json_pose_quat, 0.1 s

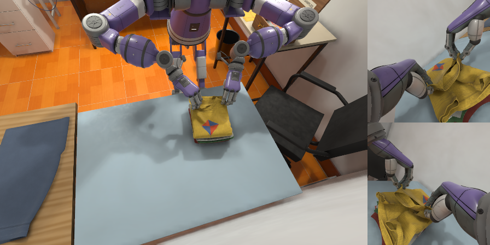R 521 -65 131, 28 29 -92, 78 48 39, 3, tips 15 41 122, 21 58 124, 4 59 124, -13 56 122. L 513 67 118, 30 -16 -94, -91 23 -33, 0, tips 16 -42 123, 21 -57 125, 4 -57 124, -13 -53 122. Base. Camera 949 -199 758, -47 9 -88, 13 99 4
{"right": {"position": [0.521, -0.065, 0.131], "rotation": [0.053, 0.469, 0.859, 0.199], "gripper": 0.003, "thumb": [0.015, 0.041, 0.122], "index": [0.021, 0.058, 0.124], "middle": [0.004, 0.059, 0.124], "ring": [-0.013, 0.056, 0.122]}, "left": {"position": [0.513, 0.067, 0.118], "rotation": [0.074, -0.598, 0.782, -0.157], "gripper": 0.000, "thumb": [0.016, -0.042, 0.123], "index": [0.021, -0.057, 0.125], "middle": [0.004, -0.057, 0.124], "ring": [-0.013, -0.053, 0.122]}, "base": [0.000, 0.000, 0.000]}

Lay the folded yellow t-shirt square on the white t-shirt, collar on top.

{"right": {"position": [0.521, -0.066, 0.132], "rotation": [0.052, 0.482, 0.854, 0.191], "gripper": 0.000, "thumb": [0.016, 0.044, 0.121], "index": [0.021, 0.055, 0.123], "middle": [0.004, 0.058, 0.124]}, "left": {"position": [0.517, 0.070, 0.126], "rotation": [0.074, -0.595, 0.784, -0.162], "gripper": 0.001, "thumb": [0.016, -0.048, 0.121], "index": [0.020, -0.052, 0.123], "middle": [0.004, -0.054, 0.124], "ring": [-0.013, -0.052, 0.122]}}
